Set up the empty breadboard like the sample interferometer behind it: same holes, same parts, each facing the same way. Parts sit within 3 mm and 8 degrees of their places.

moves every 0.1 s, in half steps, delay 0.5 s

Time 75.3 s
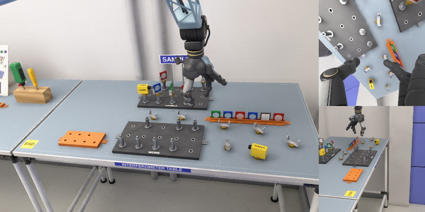C531 R522642490505600504572494569067t500454676i530623658m500544678r470625657e485497406

R449498543501492501500 B500500480
R446500543500492500500 B500500481
R448500540500492500500 B500500482
R451500540500492500500 B500500482
R455498535500492500500 B500500482
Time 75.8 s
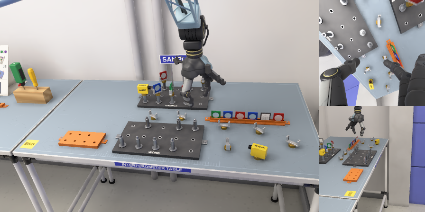C531 R521642490505600504571494570067t500454676i530623658m500544678r470625657e485498406

R455500535500492500500 B500500483
R457500534500494500500 B500500484
R457500534500494500500 B500500485
R461498532500494500500 B500500486
R462498530500492500500e487504515 B500500487
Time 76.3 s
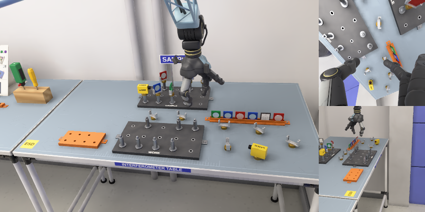C531 R520642491504600504571494570067t500454676i530623658m500544678r470625657e485498406

R463500529 B500500488
R466500526500494500500 B500500488
R470500524 B500500489
R472500523501494501500 B500500490
R472500523 B500500491
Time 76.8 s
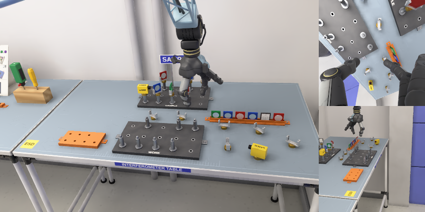C531 R519642492504600504571494571067t500454676i530623658m500544678r470625657e484499406

R474498520501496499500 B500500491
R476498518501496499500 B500500492
R478500515500496500500 B500500494
R481500515 B500500495
R482500514500496500500 B500500496
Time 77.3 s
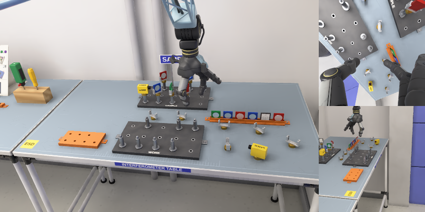C531 R518642493504600504570494571067t500454676i530623658m500544678r470625657e485499406

R487498512 B500500496
R488500508 B500500497
R492500506
R497500500
R513498485500502500500 B501500500
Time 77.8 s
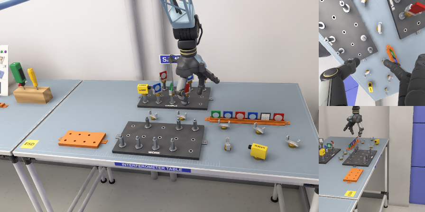C531 R516642494504600504570494571067t500454676i530623658m500544678r470625657e484499407

R512498481 B503500500
R501500484 B506500500
R484502494 B509500500
R480500493 B511500500
R475500489 B513500500
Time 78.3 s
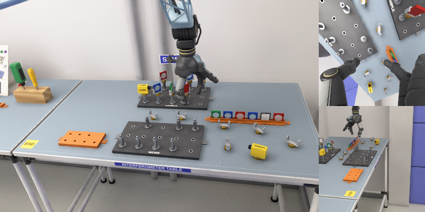C531 R516642495505600504569494572067t500454676i530623658m500544678r470625657e483499407

R474500484 B515500500
R472500486e498482496 B516500500
R471500487e500484497 B516500500
R469500486 B516500500
R472498486 B516500500
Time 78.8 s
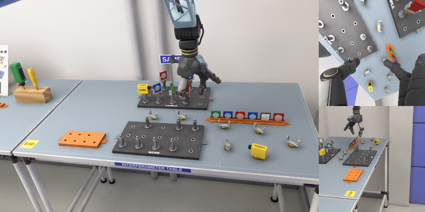C531 R517642493505600504570494571067t500454676i530623658m500544678r470625657e487496407

R475498489 B515500500
R478500488 B513500500
R480500490 B510500500
R485500492 B508500500
R491498495 B505500500
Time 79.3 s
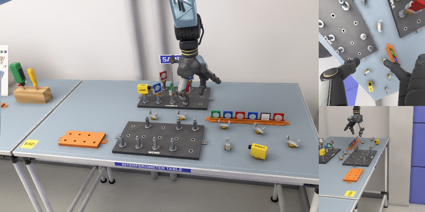C531 R518642493505600504570493571067t500454676i530623658m500544678r470625657e493491410

hold
R499498499 B501500500
R497498497
R496500496 B502500500
R496502496 B504500500
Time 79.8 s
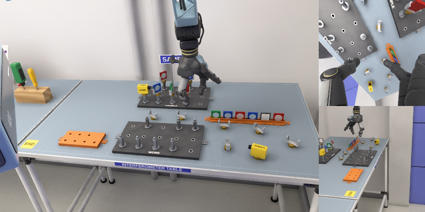C531 R518642493505600504570494571067t500454676i530623658m500544678r470625657e497488414

R491498498 B505500500
R490500496 B505500500
R488500495 B506500500
R487500494 B507500500
R487500494 B508500500
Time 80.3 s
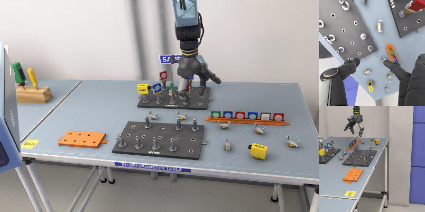C531 R518642493505600504570494571067t500454676i530623658m500544678r470625657e497487414

R484500491 B508500500
R481498491 B509500500
R481498491 B510500500
R483500492 B510500500
R482502490 B511500500
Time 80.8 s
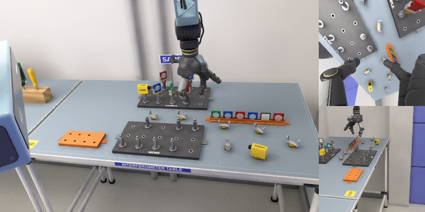C531 R518642493505600504570494571067t500454676i530623658m500544678r470625657e499485416

R480500490 B511500500
R480498490 B512500500
R480500490 B511500500
R480498490 B512500500
R478500488 B511500500
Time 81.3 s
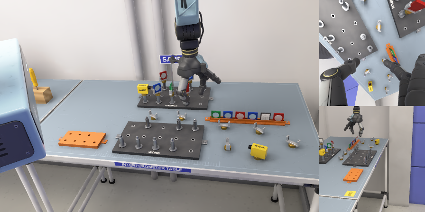C531 R518642493505600504570494571067t500454676i530623658m500544678r470625657e502482419

R480498490e496492502 B512500500
R480500490 B511500500
R480500490 B511500500
R481502491 B511500500
R481498491 B511500500
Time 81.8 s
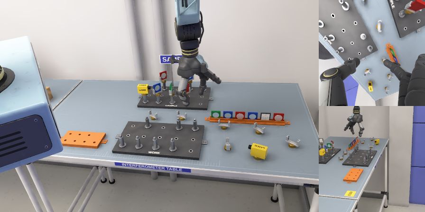C531 R518642493505600504570494571067t500454676i530623658m500544678r470625657e504479422

R483498492 B510500500
R484500491 B509500500
R484500491 B509500500
R485500492 B508500500
R488500495 B507500500
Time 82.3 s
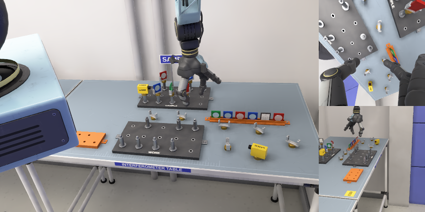C531 R518642493505600504570494571067t500454676i530623658m500544678r470625657e507477426

R490500493 B506500500
R490498493 B505500500
R491498495 B504500500
R493500496 B504500500
R496500499
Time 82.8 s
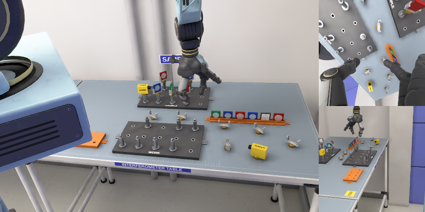C531 R518642493505600504570494571067t500454676i530623658m500544678r470625657e509474429

hold
hold
R499498499
hold
R500500500
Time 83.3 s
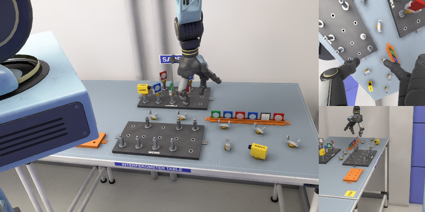C531 R518642493505600504570494571067t500454676i530623658m500544678r470625657e510473431

hold
hold
hold
hold
hold
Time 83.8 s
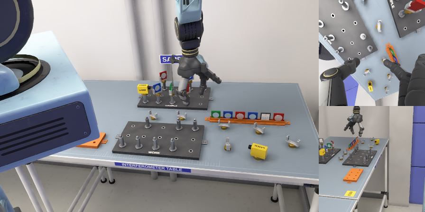C531 R518642493505600504570494571067t500454676i530623658m500544678r470625657e510473431

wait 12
R508492497500504500500
R519488490500508500500
R540492482500518500500
R557504476500528500500
R571514472500536500500
R575520470500538500500
R575522470500540500500
R576522469500540500500
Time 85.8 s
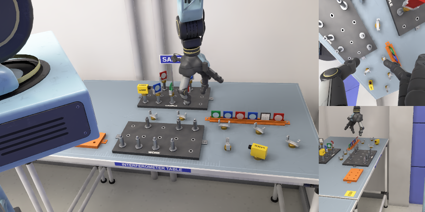C531 R520640492505600504573494568067t500454676i530623658m500544678r470625657e510472430

R575522470500538500500
R575520470500538500500
R573522469500538500500e533530476
R576520469500540500500
R575522467500540500500
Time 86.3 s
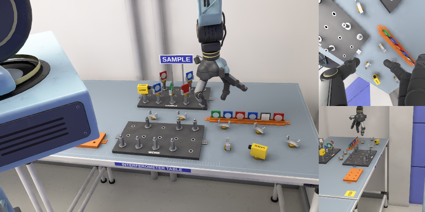C531 R538644485505600502591494542067t500454676i530623658m500544678r470625657e516476426

R575522470500540500500
R572522470500538500500
R575522470501538499500
R578520470501538499500
R575522470500538500500
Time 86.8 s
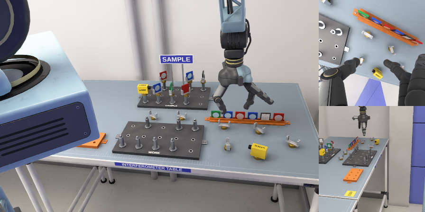C531 R557650478505600500600495508067t500454676i530623658m500544678r470625657e524484421

R575522470500538500500
R573524469501540499500
R575522470501540499500
R576520469501538499500
R573522469500538500500
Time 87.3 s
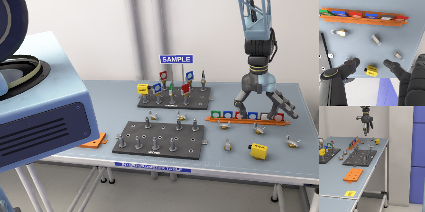C531 R576655471504600498597495474067t500454676i530623658m500544678r470625657e531493416

R568524472500536500500e517558478
R555528477501530499500
R543528482501522499500
R524524492500512497500
R511518497499506499500
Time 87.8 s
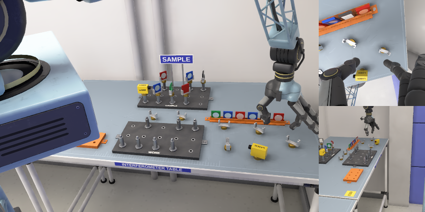C531 R597662462503600497580496440067t500454676i530623658m500544678r470625657e537508410

hold
R500502500
hold
hold
hold
